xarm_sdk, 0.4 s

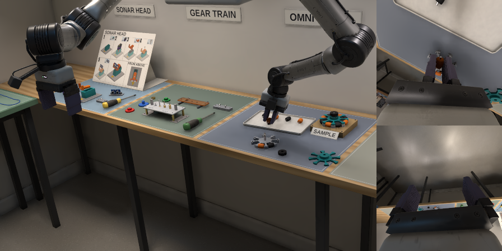R 630 -55 1204, 0 0 -100, 0 -100 0, 94. L -130 107 896, 6 -28 -96, -19 94 -29, 17. Base. Camera 1293 938 1600, -69 -60 -39, -61 78 -11
right.set_servo_cartesian([630.2, -55.4, 1204.1, 180.0, -0.1, 0.0])
right.set_gripper_position(850)
left.set_servo_cartesian([-129.7, 106.8, 896.5, -163.3, 0.1, -168.2])
left.set_gripper_position(152)
base.move(0.0, 0.0, 0.0)

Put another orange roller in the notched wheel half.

right.set_servo_cartesian([630.3, -55.4, 1204.1, 180.0, 0.0, 0.0])
left.set_servo_cartesian([-85.7, 159.4, 888.9, -158.4, 0.0, -167.9])
left.set_gripper_position(115)
